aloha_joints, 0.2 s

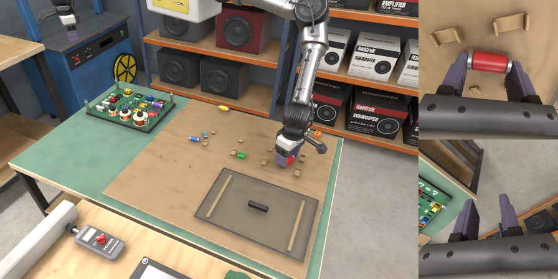R joints 75 79 -87 131 -100 83 -106, 360 -360 228, 0 0 -100, -38 -93 -1, 32. L joints 54 87 -99 76 101 -46 64, 301 700 41, 0 0 -100, 98 -19 0, 57. Torso joints 510. Base. Camera 1029 918 744, -60 -46 -66, -60 80 0
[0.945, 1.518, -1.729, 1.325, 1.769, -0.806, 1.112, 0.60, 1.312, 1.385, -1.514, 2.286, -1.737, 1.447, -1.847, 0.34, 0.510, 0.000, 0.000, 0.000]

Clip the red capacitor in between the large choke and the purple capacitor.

[0.976, 1.571, -1.692, 1.412, 1.709, -0.864, 1.163, 0.50, 1.312, 1.386, -1.514, 2.286, -1.737, 1.447, -1.847, 0.34, 0.510, 0.000, 0.000, 0.000]
